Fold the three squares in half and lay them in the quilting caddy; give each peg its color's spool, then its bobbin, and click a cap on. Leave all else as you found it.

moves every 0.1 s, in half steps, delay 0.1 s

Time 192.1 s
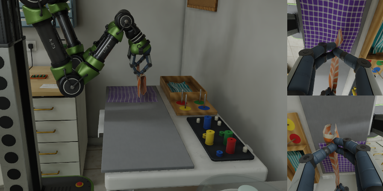C521 R501586559501600500401501488000t500496641i512505644m488506644e427592533 L496586604500600500599500512000t500504641i512494643m488494644e420590622

B500511499
B500511500
B501511500
B501511500
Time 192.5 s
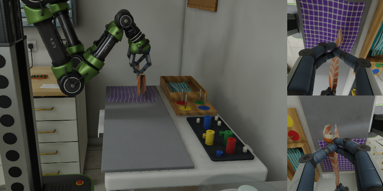C521 R501586563501600500401501489000t500496641i512505644m488506644e427592537 L496586608500600500599500511000t500504641i512494643m488494644e419590625

B500511500
B500511500
B500511500
B500510499
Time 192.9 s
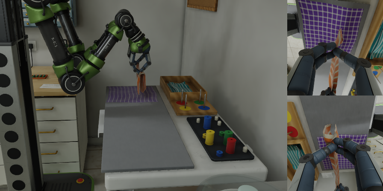C521 R500586568501600500401501489000t500496641i512505644m488506644e427592542 L495586613500600500599500511000t500504641i512494643m488494644e419590631

B500510499
B500510500
B500510500
B500509500
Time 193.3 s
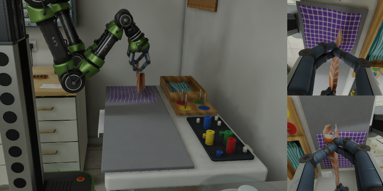C521 R500586572501600500401501489000t500496641i512505644m488506644e426592546 L495586617500600500599500511000t500504641i512494643m488494644e418590634

B500509500
B500508500
B500507500
B500506500
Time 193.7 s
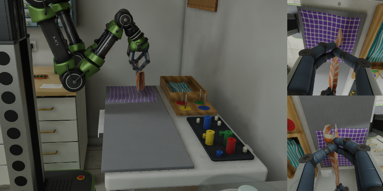C521 R499586576501600500401501489000t500496641i512505644m488506644e426592549 L494586621500600500599500511000t500504641i512494643m488494644e418590638

B500506500
B500505500
B500504500
B500503500
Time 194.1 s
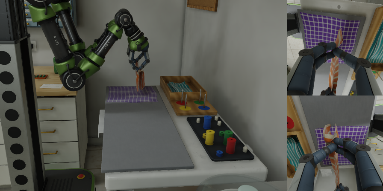C521 R499586578501600500401501489000t500496641i512505644m488506644e425592552 L494586623500600500599500511000t500504641i512494643m488494644e418590641

hold
B500501500
hold
hold
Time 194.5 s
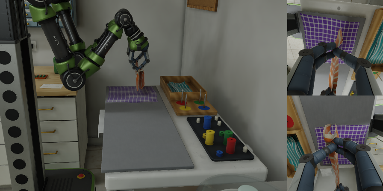C521 R499586579501600500401501489000t500496641i512505644m488506644e425592553 L494586624500600500599500511000t500504641i512494643m488494644e418590641

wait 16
R504498504 L504498504
R508498508500500498500 L507498510
R515500515 L515500515500500498500
R519500519 L519500519
